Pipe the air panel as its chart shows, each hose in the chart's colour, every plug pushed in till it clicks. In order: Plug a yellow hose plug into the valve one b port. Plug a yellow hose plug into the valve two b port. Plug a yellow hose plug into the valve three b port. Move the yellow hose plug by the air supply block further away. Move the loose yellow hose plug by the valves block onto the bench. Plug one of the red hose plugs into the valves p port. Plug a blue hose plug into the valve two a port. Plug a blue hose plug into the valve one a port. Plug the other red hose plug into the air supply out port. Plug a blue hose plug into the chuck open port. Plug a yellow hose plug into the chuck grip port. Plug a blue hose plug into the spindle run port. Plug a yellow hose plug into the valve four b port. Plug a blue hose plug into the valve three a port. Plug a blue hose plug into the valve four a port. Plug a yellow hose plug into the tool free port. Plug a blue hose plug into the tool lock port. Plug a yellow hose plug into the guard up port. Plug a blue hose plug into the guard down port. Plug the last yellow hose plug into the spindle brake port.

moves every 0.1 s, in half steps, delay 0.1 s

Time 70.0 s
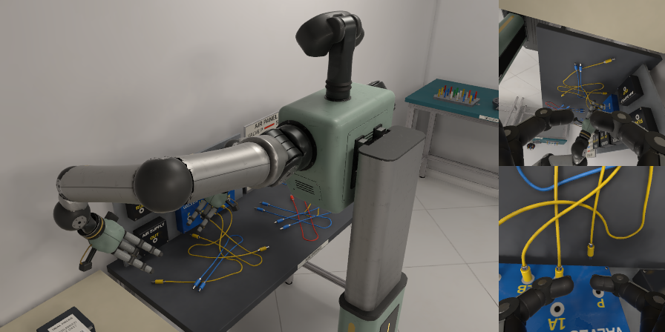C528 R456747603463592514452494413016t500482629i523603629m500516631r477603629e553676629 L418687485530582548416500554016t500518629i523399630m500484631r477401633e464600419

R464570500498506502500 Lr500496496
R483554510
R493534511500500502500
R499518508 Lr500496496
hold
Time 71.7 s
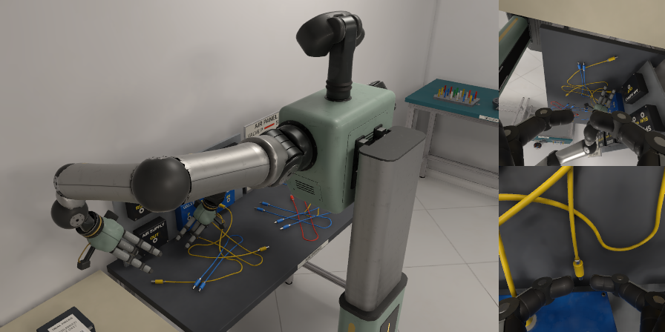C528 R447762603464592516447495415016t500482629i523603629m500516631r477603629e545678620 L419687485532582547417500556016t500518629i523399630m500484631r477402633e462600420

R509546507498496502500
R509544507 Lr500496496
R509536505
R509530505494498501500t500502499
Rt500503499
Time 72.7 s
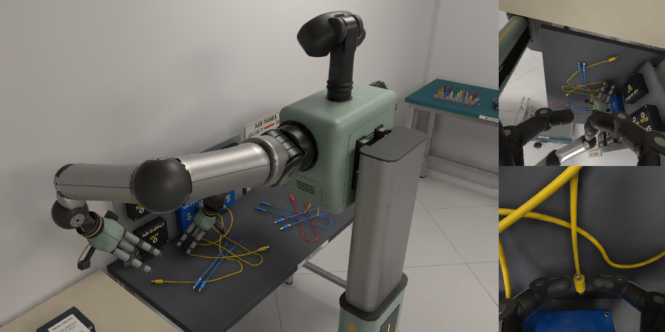C528 R447767603465592518449498414018t500480629i523603629m500516631r477603629e543679617 L419687485532582547417500556016t500518629i523399630m500484631r477402634e462600420

R509516505
R509516505
Rt500504499
hold
Lr500496496
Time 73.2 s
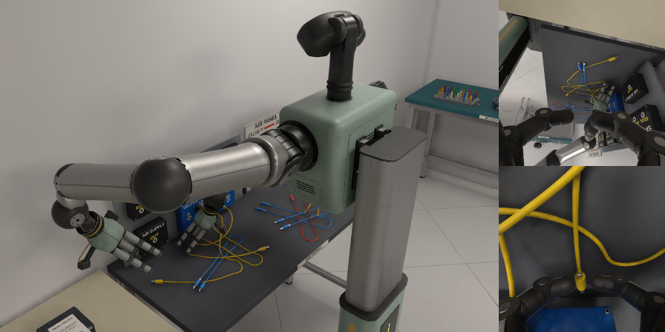C528 R448767603465592518449497414015t500483629i523603629m500516631r477603629e544679618 L419687485532582547417500556016t500518629i523399630m500484631r477403634e462600420

hold
R510518503489500505500e513502512
R512518503487500507500
Rt500502500 Lr500496497
L504498502
hold
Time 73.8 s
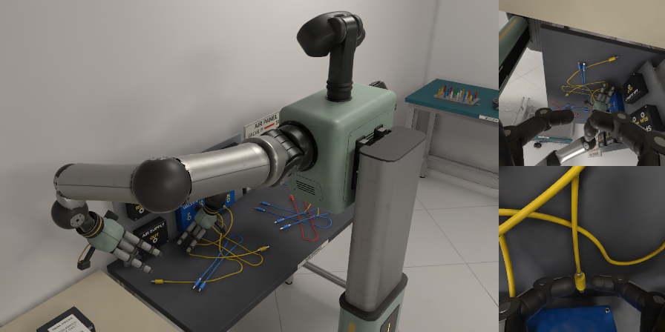C528 R448766603463592515449494414015t500483629i523603629m500516631r477603629e544678619 L419687485532582547417500556016t500518629i523399630m500484631r477403634e462600420

Lr500496496
Rt500503500m500497500
Rt500505500m500495500 Lr500496497
Rm500495500 Lr500498498
Rm500495500 Lr500497497
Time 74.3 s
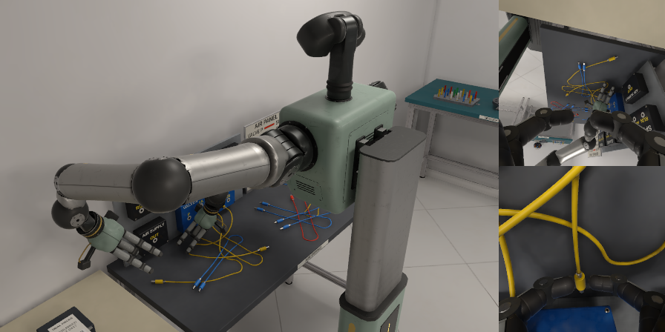C528 R448767603464592515449494414012t500484629i523603629m500514631r477603629e544678619 L419687485532582547417500556016t500518629i523399630m500484631r477400632e462600420

Rt500505500m500495500
Rm500495500
Rt500505500m500495500
Rt500506499m500495500
Rm500495500
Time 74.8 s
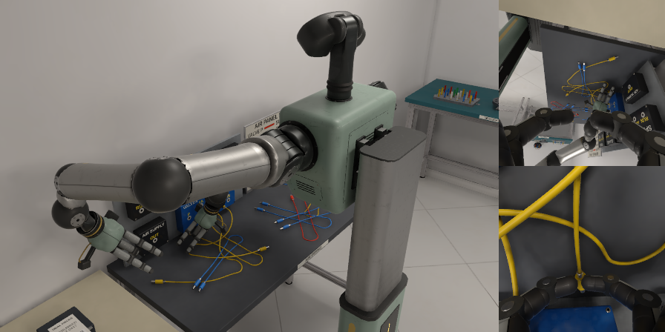C528 R448766603463592515449494414003t500487630i523603629m500506631r477603629e544678619 L419687485532582547417500556016t500518629i523399630m500484631r477397629e462600420

Rt500506499m500495500
Rt500506499
Rt500506499m500497499
Rt500507499
Rt500507498
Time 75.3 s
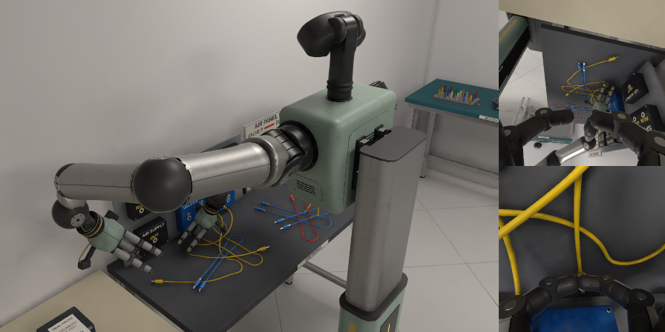C528 R448766603463592515449494414000t500488631i523603629m500503632r477603629e545679620 L419687485532582547417500556016t500518629i523399630m500484631r477397629e462600420

R508520501t500507498
Rt500507498
Rt500507498
Rt500507498
Rt500507498
Rt500507498
Rt500507498
Rt500508498
hold
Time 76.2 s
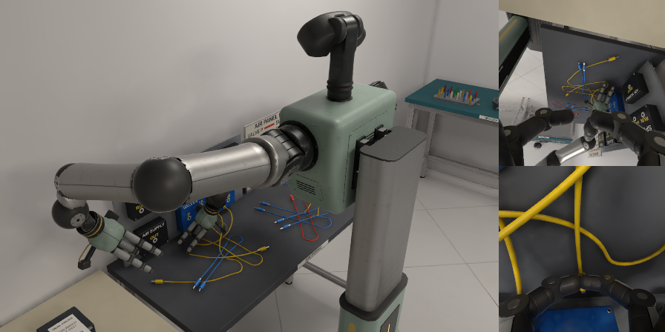C528 R448767603463592515449494414000t500491632i523603629m500504633r477603629e545679620 L419687485532582547417500556016t500518629i523399630m500484631r477397629e462600420

Rt500505496i500499501m500493496r500499501
Rt500508493i500495504m500487491r500495504
Rt500511491i500494505m500482487r500494505
Rt500512492i500494505m500482487r500494505
Ri500494505r500494505
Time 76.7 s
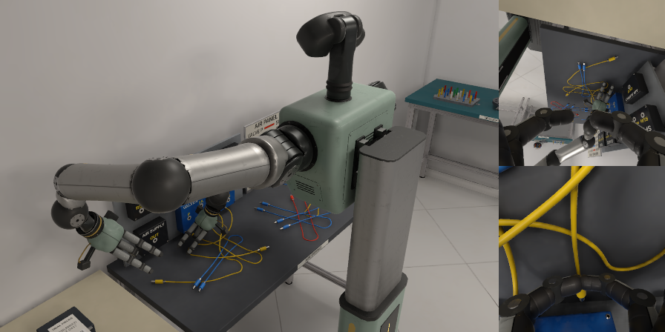C528 R448768602463592514449493414000t500492630i523598633m500504632r477598633e545679619 L419687485532582547417500556016t500518629i523399630m500484631r477397629e462600420

Ri500494505r500494505
Ri500493505r500493505
R505502507i500493504
R505496507t500511492i500493504
R505496507i500493504r500497502
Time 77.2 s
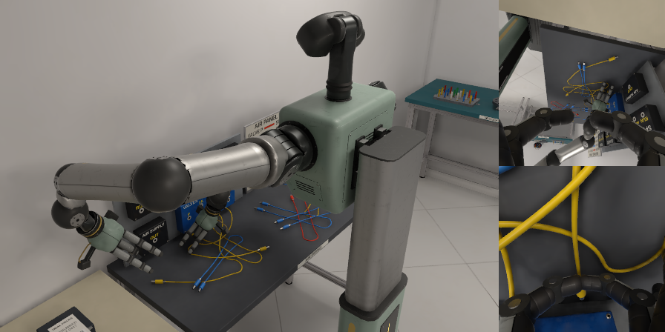C528 R449768602462592513449491415000t500492630i523590639m500504632r477589640e546679620 L419687485532582547417500556016t500518629i523399630m500484631r477397629e462600420

R503498506i500493504r500497502
Ri500493504
Ri500493504
Ri500493504
R502498500500500500500i500493503
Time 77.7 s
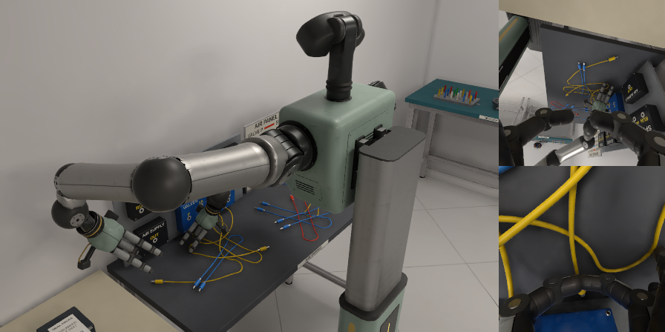C528 R448767602462592513449491415000t500492630i523585642m500504632r477586642e546679620 L419687485532582547417500556016t500518629i523399630m500484631r477397629e463600420

Ri500494503
Ri500495502
Ri500496502
hold
Rt500510493i500498501m500484489r500501499
Rt500503496i500508496m500494494r500507495
Rt500494498i500516490m500506497r500509494
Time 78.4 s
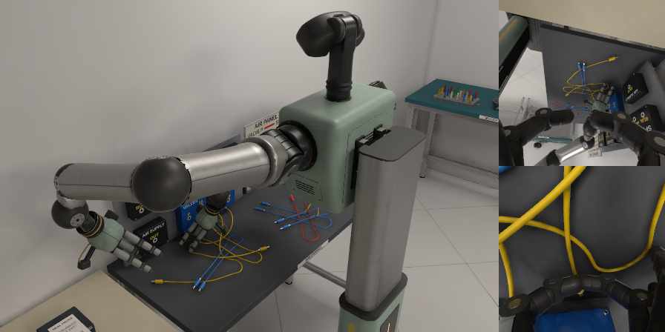C528 R448767602462592513448490415000t500492630i523582643m500504632r477587641e546679620 L419687485532582547417500556016t500518629i523399630m500484631r477397629e462600420

Rt500490499i500517489m500512499r500511492
Rt500490500i500513491r500509493
Rt500491500i500508493
Rt500494500
Rt500495500r500504496
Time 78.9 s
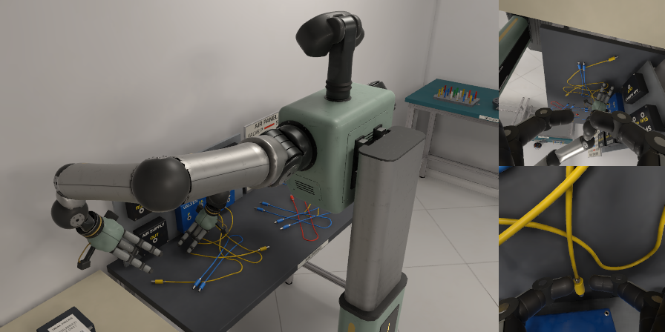C528 R448767602462592513448491415016t500482629i523601631m500515631r477598633e546679620 L419687485532582547417500556016t500518629i523399630m500484631r477397629e463600420

R505494507
R505484509t500498501r500504496
R505478511500498498500t500500501r500502498
R501476510502496496500
R499480508504498496500t500501501
